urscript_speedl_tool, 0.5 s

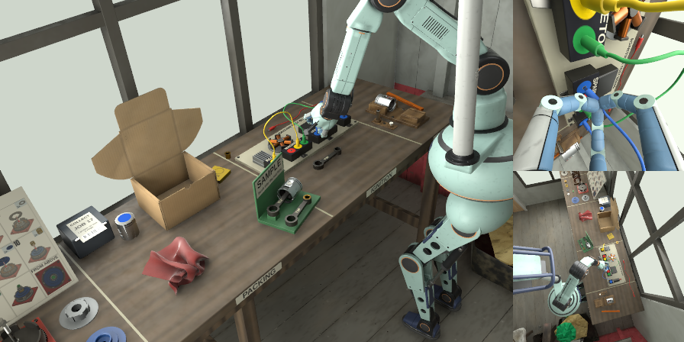R 131 864 1468, -18 70 69, -16 -72 68, 2, tips 0 -8 131, 9 3 134, -8 3 134. Base. Camera 947, -6 58 81, 99 11 0

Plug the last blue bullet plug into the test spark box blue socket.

speedl(in_tool([-0.007, -0.008, 0.021, 0.00, 0.00, 0.00]), a=5)
rq_move(255)
set_thumb([0.000, 0.000, 0.000])
set_index([0.000, 0.000, 0.000])
set_middle([0.000, 0.000, 0.000])
set_base([0.000, 0.000, 0.000])
